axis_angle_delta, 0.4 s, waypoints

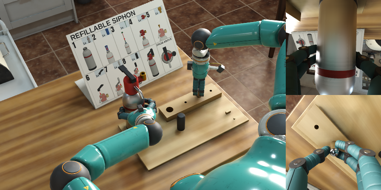R 443 -477 905, -1 0 -100, -50 87 0, 8, tips 0 -14 145, 12 12 147, -12 10 146. L 537 -232 959, 74 -50 -44, 56 83 -1, 64, tips 0 46 145, 12 -36 146, -12 -36 146. Base. Camera -118 390 1916, 50 -50 -71, -75 -66 -6

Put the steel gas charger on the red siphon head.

right position: 0.0 0.0 1.9; gripper: 0.0; thumb: 0.0 0.8 -0.3; index: 0.0 -0.7 -0.3; middle: 0.0 -0.5 -0.2
left position: 0.0 0.0 0.0; rotation: -0.85 0.52 0.06 0.1; gripper: 4.9; thumb: 0.0 -3.8 -1.0; index: 0.0 3.0 -0.8; middle: 0.0 3.0 -0.8
base: 0.0 0.0 0.0
